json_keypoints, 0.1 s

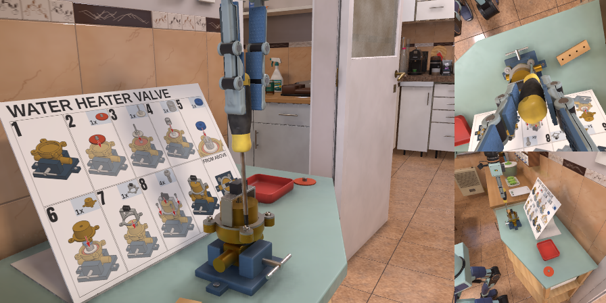R 442 262 1112, 0 0 -100, 18 98 0, 33. Base. Camera 239 718 1157, 44 -87 -23, -90 -44 -3
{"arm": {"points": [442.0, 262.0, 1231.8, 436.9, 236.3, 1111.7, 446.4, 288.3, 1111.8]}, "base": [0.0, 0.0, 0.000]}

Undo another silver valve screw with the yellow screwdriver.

{"arm": {"points": [441.1, 262.6, 1234.8, 428.8, 244.9, 1114.7, 453.0, 281.0, 1114.8]}, "base": [-0.1, 0.0, 0.000]}
